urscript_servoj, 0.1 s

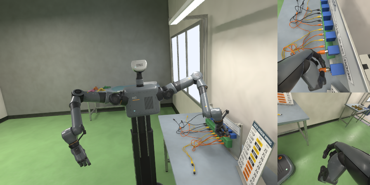R joints 14 106 -39 106 123 -47 -16, 423 -451 194, -38 17 -91, 89 34 -30, 12, tips 18 26 107, 26 66 109, 6 44 75, -13 40 67. L joints -9 115 -32 118 79 -54 -132, 370 591 173, 51 42 -75, 80 8 60, 0, tips 13 -37 107, 25 -58 111, 6 -45 63, -14 -43 57. Torso joints 811. Base. Camera 1475 -227 849, -97 14 -22, 16 98 -9
servoj([0.2530, 1.8476, -0.6802, 1.8556, 2.1482, -0.8220, -0.2719]) # right
rq_move(223) # right
set_thumb([0.018, 0.026, 0.107]) # right
set_index([0.026, 0.066, 0.109]) # right
set_middle([0.006, 0.044, 0.075]) # right
set_ring([-0.013, 0.040, 0.067]) # right
servoj([-0.1562, 1.9998, -0.5579, 2.0603, 1.3770, -0.9402, -2.3083]) # left
rq_move(255) # left
set_thumb([0.013, -0.037, 0.107]) # left
set_index([0.025, -0.058, 0.111]) # left
set_middle([0.006, -0.045, 0.063]) # left
set_ring([-0.014, -0.043, 0.057]) # left
set_torso([0.811])
set_base([0.000, 0.000, 0.0000])

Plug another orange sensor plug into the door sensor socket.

servoj([0.2560, 1.8417, -0.6799, 1.8557, 2.1376, -0.8250, -0.2627]) # right
rq_move(222) # right
set_index([0.026, 0.067, 0.109]) # right
set_middle([0.006, 0.044, 0.074]) # right
set_ring([-0.013, 0.040, 0.068]) # right
servoj([-0.1504, 1.9817, -0.5465, 2.0361, 1.3633, -0.9556, -2.3265]) # left
set_thumb([0.020, -0.057, 0.094]) # left
set_index([0.023, -0.034, 0.092]) # left
set_middle([0.006, -0.045, 0.064]) # left
set_base([0.000, 0.000, -0.0002])
